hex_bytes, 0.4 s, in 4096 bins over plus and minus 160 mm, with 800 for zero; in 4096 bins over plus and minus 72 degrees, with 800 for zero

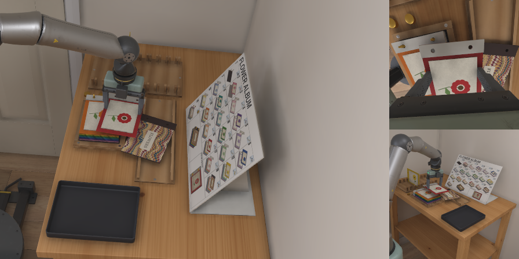R -89 1013 1032, -1 100 0, 99 1 -10, 95. Camera 1093, 10 72 69, 99 -13 0

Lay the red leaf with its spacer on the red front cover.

726C0587780B7F68E938D
